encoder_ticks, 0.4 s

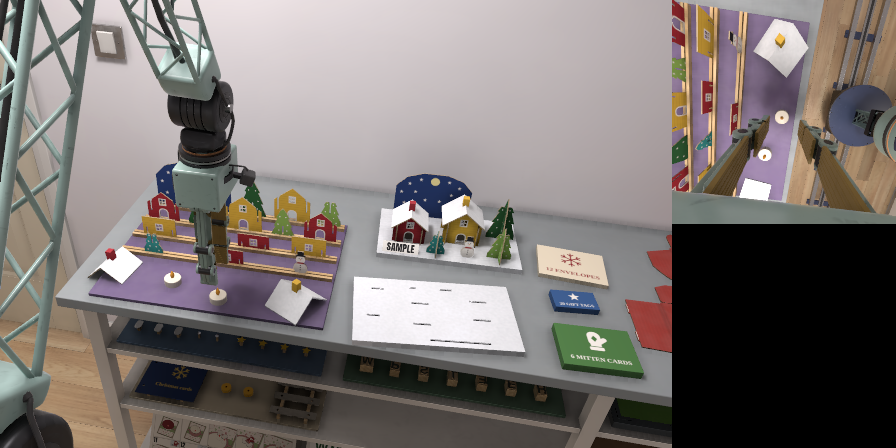R joints 3 26 127 0 27 85, 608 -35 113, 0 0 -100, -100 -3 0, 58. Torso joints 56. Camera -255 -398 857, 81 12 -57, 18 -98 5
2087,2342,3491,2047,2359,3016,58,56

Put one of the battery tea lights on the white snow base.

2086,2362,3495,2047,2336,3017,58,56
